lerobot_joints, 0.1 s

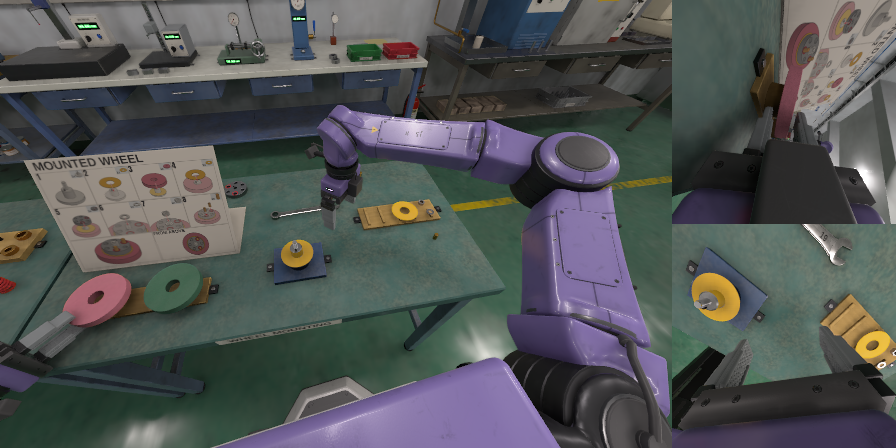R joints 111 36 75 96 74 104 -21, 512 -130 153, 0 0 -100, 71 -71 0, 94. L joints 142 63 -38 88 96 -97 -35, 426 512 46, 77 -62 -14, 11 -9 99, 32. Torso joints 734. Base. Head -14 50. Camera 125 -19 585, 62 -16 -77, -25 -97 0
{"right_j1.pos": 111.4, "right_j2.pos": 36.5, "right_j3.pos": 75.2, "right_j4.pos": 96.2, "right_j5.pos": 74.0, "right_j6.pos": 104.5, "right_j7.pos": -21.0, "right_grip.pos": 100, "left_j1.pos": 142.1, "left_j2.pos": 62.8, "left_j3.pos": -38.0, "left_j4.pos": 88.3, "left_j5.pos": 96.1, "left_j6.pos": -97.1, "left_j7.pos": -35.0, "left_grip.pos": 34, "t1.pos": 733.7, "forward.pos": 0.0, "left.pos": 0.0, "turn_left.pos": 0.0, "pan.pos": -14.4, "tilt.pos": 50.4}

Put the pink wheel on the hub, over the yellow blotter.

{"right_j1.pos": 112.6, "right_j2.pos": 43.4, "right_j3.pos": 72.6, "right_j4.pos": 95.0, "right_j5.pos": 72.7, "right_j6.pos": 105.4, "right_j7.pos": -19.1, "right_grip.pos": 100, "left_j1.pos": 142.3, "left_j2.pos": 62.4, "left_j3.pos": -38.2, "left_j4.pos": 89.1, "left_j5.pos": 96.5, "left_j6.pos": -96.5, "left_j7.pos": -35.8, "left_grip.pos": 10, "t1.pos": 733.7, "forward.pos": 0.0, "left.pos": 0.0, "turn_left.pos": 0.0, "pan.pos": -14.4, "tilt.pos": 50.4}
